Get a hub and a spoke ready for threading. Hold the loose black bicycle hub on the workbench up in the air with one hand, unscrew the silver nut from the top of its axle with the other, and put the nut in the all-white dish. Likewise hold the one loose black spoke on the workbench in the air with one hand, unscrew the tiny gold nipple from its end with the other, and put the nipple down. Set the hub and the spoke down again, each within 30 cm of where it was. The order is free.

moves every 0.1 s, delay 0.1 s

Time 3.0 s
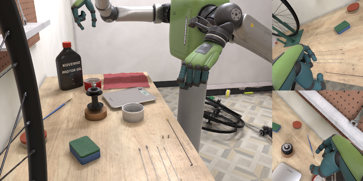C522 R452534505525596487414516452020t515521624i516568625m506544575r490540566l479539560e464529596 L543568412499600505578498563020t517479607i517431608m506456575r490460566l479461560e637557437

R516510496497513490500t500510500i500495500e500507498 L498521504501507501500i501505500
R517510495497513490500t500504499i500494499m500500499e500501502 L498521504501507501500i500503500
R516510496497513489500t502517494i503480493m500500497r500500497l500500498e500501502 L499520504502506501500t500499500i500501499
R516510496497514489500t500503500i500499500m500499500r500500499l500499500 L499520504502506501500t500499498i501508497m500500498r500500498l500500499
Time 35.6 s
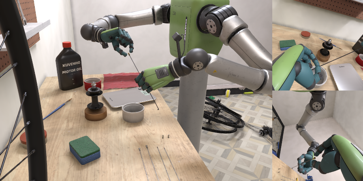C522 R493557488541554427580440500003t515533624i516560625m506543575r490540566l479539560e465542600 L509580460463564567588501548000t518461606i519449608m507456568r490458560l478460554e629576444

R500500502523532456500
R500499502523532457500
R500499501524532457500
R500500501524532457500
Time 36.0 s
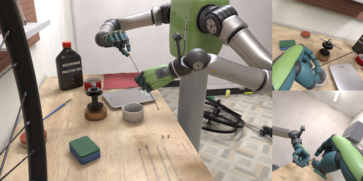C522 R493557488542554427516416448003t515533624i516560625m506543575r490540566l479539560e465549617 L509580460463564567588501548000t518461606i519449608m507456568r490458560l478460554e629576444

R501500502525532456500
R501499502525532457500
R501499501525532457500
R500500501525532458500
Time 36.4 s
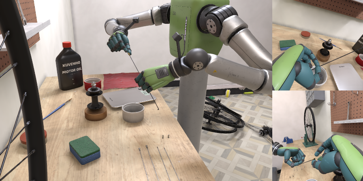C522 R493557489542553427439456434003t515533624i516560625m506543575r490540566l479539560e466549623 L509580460463564567588501548000t518461606i519449608m507456568r490458560l478460554e629576444

R500500501525531458500e495488470
R500499501525532457500e495481464
R500499500525532458500e497479461
R500498500525531457500e499480460
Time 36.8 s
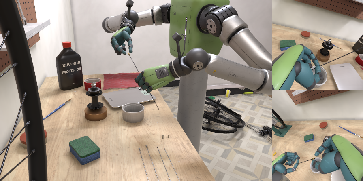C522 R492557490542553426409529469003t515533624i516560625m506543575r490540566l479539560e464546612 L509580460463564567588501548000t518461606i519449608m507456568r490458560l478460554e629576444

R500498500525531458500e502484462
R500498500523529461500e503489466
R500498499515518475500
R500498499506506491500
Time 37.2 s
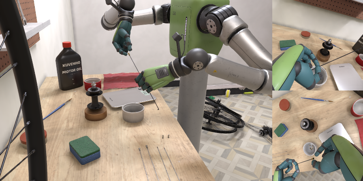C522 R493557490541554426443578525003t515533624i516560625m506543575r490540566l479539560e465539595 L509580460463564567588501548000t518461606i519449608m507456568r490458560l478460554e629576444

hold
hold
hold
hold
R501502496
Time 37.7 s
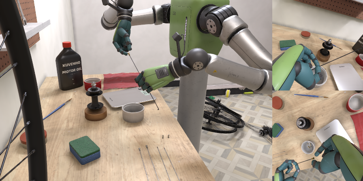C522 R493556490542554427444579526003t515533624i516560625m506543575r490540566l479539560e465539594 L509580460463564567588501548000t518461606i519449608m507456568r490458560l478460554e629576444

R503505492t500502500i500498500
R504505492t500504500i500496500
R503504494t500504500i500496500
Rt500504500i501496500
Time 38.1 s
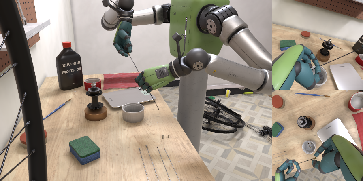C522 R494558487542554427444579526001t515535624i516558625m506543575r490540566l479539560e466539592 L509580460463564567588501548000t518461606i519449608m507456568r490458560l478460554e629576444

Rt500504500i501496500
R500500500t500504500i501496500
Rt500500499i500498500
Rt500501499i500498499m500500498r500501499l500500499
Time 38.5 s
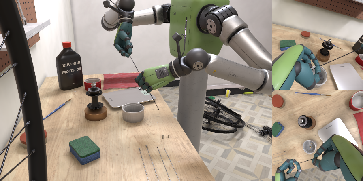C522 R494558487542554427444579526000t515538625i517555626m506543575r490540566l479539560e466540591 L509580460463564567588501548000t518461606i519449608m507456568r490458560l478460554e629576444

Rl500500498
R500500500498498503500t500504499i500498499m500500498r500501498
R500500500489487518500m500500498
R499500500480475535500
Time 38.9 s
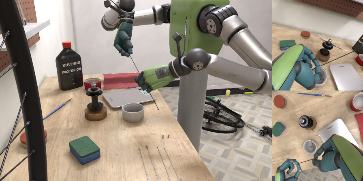C522 R494558486541554426439576522000t515538624i516554625m506543573r491541564l479539558e466540591 L509580460463564567588501548000t518461606i519449608m507456568r490458560l478460554e629576444

R499500500476469542500t500502500l500501499e496508534
R500500500476468544500e497512538
R501499501475468544500e500516539
R501499501475468544500e503519539
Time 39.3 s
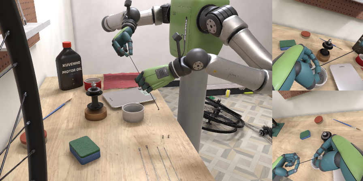C522 R494558486541554427410515460000t515538624i516554625m506543571r490541564l479540557e464545609 L509580460463564567588501548000t518461606i519449608m507456568r490458560l478460554e629576444

R500500500474468544500e504517535
R500500500475468543500
R499501501475468543500
R499501501475468544500
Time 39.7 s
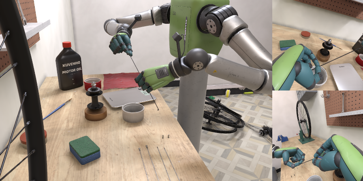C522 R494558486541554427453444432000t515538624i516554625m506543571r490541564l479540557e466550620 L509580460463564567588501548000t518461606i519449608m507456568r490458560l478460554e629576444

R499500500475468544500
R500500500475468543500
R500500500475468543500
R500501500476467543500
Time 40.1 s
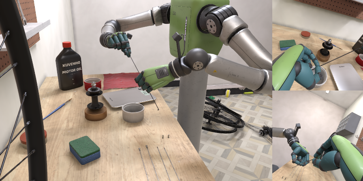C522 R494558487540554426532416456000t515538624i516554625m506543571r490541564l479540557e466550614 L509580460463564567588501548000t518461606i519449608m507456568r490458560l478460554e629576444

R500500500476467543500
R500499500476468543500
R500499500476468543500
R500499499476468544500
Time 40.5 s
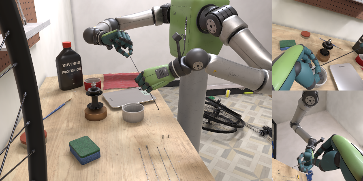C522 R494559487541554426583444505000t515538624i516554625m506543571r490541564l479540557e465546602 L509580460463564567588501548000t518461606i519449608m507456568r490458560l478460554e629576444

R501499499476468544500
R501499500476468544500
R501499500476468544500
R500500500477468544500
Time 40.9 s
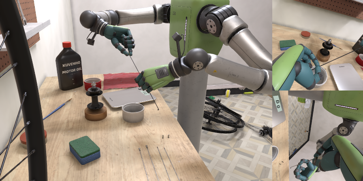C522 R494558487541553426582515556000t515538624i516554625m506543571r490541564l479540557e466534589 L509580460463564567588501548000t518461606i519449608m507456568r490458560l478460554e629576444

R500500500477468544500t501503499
R500500500476468543500
R500500500476469543500e499474511
R500500500476469544500e499476516
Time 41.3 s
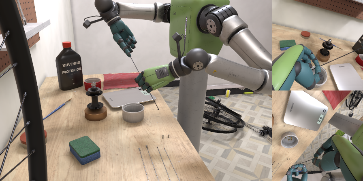C522 R494558487542553427519574565000t515539624i516554625m506543571r490541564l479540557e467523587 L509580460463564567588501548000t518461606i519449608m507456568r490458560l478460554e629576444

R500500500476468544500e498481519
R500499500477470541500t500502500
R500499500485481526500t500501500i500499500
R500500501494492511500t500499500i500501500
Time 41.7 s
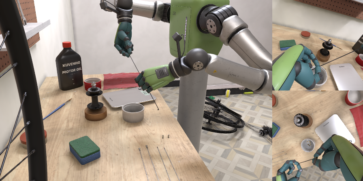C522 R494558487542554427447580528000t515538625i516554625m506543571r490541564l479540557e466514595 L509580460463564567588501548000t518461606i519449608m507456568r490458560l478460554e629576444

R499500500500500501500i500501500
R499499500504505494500t500498500i500502500
R499499500512516479500t500497500i499503500
R499500501520527464500t500496500i499504500
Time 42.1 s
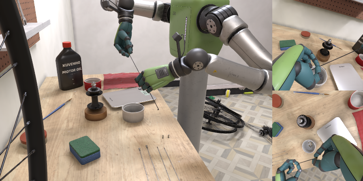C522 R494558487541554427450581532000t515537624i516556626m506543571r490541564l479540557e466514596 L509580460463564567588501548000t518461606i519449608m507456568r490458560l478460554e629576444

R500500501523531457500m500500501r500500501l500500501
R500499501524532456500i500503500m500500502r500500502
R500499500524531456500m500500502l500500502
R499499500524531456500i500501500m500500502r500499501
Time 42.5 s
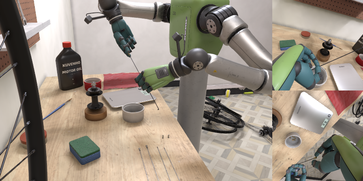C522 R494558487541554426526571566003t515533624i516560625m507543573r491541565l479540558e466520589 L509580460463564567588501548000t518461606i519449608m507456568r490458560l478460554e629576444

R499499501524532456500l500499501
R499499501524531457500
R499500501524531457500e497528514
R499500501524532456500e496529523
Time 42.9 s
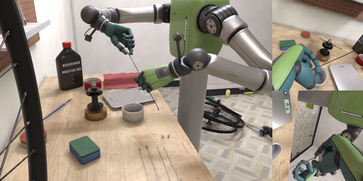C522 R493557488541554427584508553003t515533624i516560626m507543574r491540566l478539559e466532588 L509580460463564567588501548000t518461606i519449608m507456568r490458560l478460554e629576444

R500499502524532457500e497529530
R500499501524531457500e498529535
R500500501524532456500e499526540
R500500502523532456500e501521542
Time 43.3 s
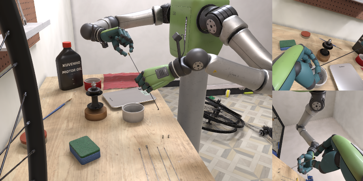C522 R493557488541555427580440501003t515533624i516560626m507543574r491540566l478539559e465544599 L509580460463564567588501548000t518461606i519449608m507456568r490458560l478460554e629576444

R500500502524533456500
R500499501524532457500
R500499501524532457500
R500499502524532457500
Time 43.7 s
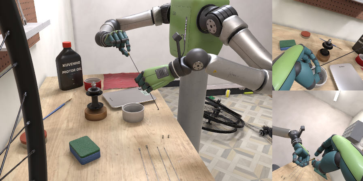C522 R493557488542554427515417447003t515533624i516560626m507543574r491540566l478539559e465549616 L509580460463564568588501548000t518461606i519449608m507456568r490458560l478460554e629576444

R500500502524532457500
R500500501524532457500
R501500501524532458500
R501500501525532458500e495485480
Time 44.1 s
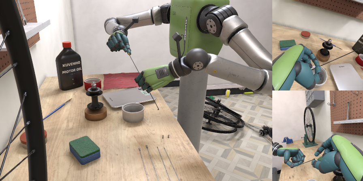C522 R492556489542553426432464436003t515533624i516560626m507543574r491540566l478539559e465548621 L509580460463564567588501548000t518461606i519449608m507456568r490458560l478460554e629576444

R500499501525531457500e494477471
R499499501525531458500e495476466
R500500501525531458500e497478463
R500499500526532457500e500480461
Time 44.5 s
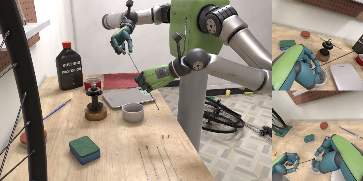C522 R492557490542553426410537475003t515533624i516560626m507543574r491540566l478539559e463539608 L509580460463564567588501548000t518461606i519449608m507456568r490458560l478460554e629576444

R499498500526532457500e502484463
R500498500524529460500e503489468
R500498500515518475500
hold
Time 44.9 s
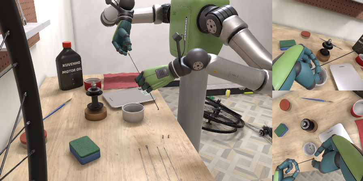C522 R492556490541554427441577523003t515533624i516560626m507543574r491540566l478539559e464535597 L509580460463564567588501548000t518461606i519449608m507456568r490458560l478460554e629576444

R500499499500501499500
hold
hold
R502503496
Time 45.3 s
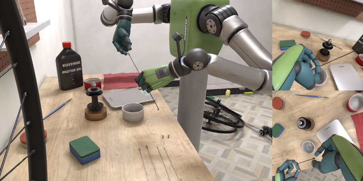C522 R492556490541554426444579526003t515533624i516560626m507543574r491540566l478539559e465534595 L509580460463564567588501548000t518461606i519449608m507456568r490458560l478460554e629576444

R504506493501500501500t500503500i500497500
R504506492t500505500i500495500
R503504494t500505500i500495500
Rt500505500i501494500
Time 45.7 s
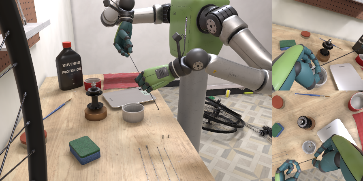C522 R494558487541555427444578527000t515537624i516557626m507543574r491540566l478539559e465535593 L509580460463564567588501548000t518461606i519449608m507456568r490458560l478460554e629576444

Rt500505500i501494500
Rt500502500i500497500
Rt500502499i500497499m500500499
Rm500500498r499500499l501500499
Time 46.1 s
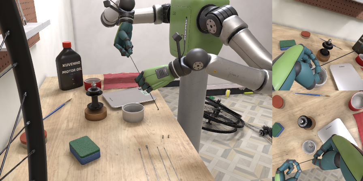C522 R494558487541555427444578527000t515538625i516554626m507543574r491540566l478539559e465535592 L509580460463564567588501548000t518461606i519449608m507456568r490458560l478460554e629576444

Rr499501498
R500500500499497503500m500500498l500501498
R500500500490486518500
R499500500480474534500
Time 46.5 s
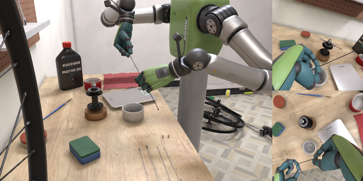C522 R494558487541555427438576522000t515538625i516554626m507543572r490541564l479540558e465535592 L509580460463564567588501548000t518461606i519449608m507456568r490458560l478460554e629576444

R500500500476469541500e496509533
R500500500475468543500e497512536
R500500500475468543500e500517538
R500500501475467544500e502521537
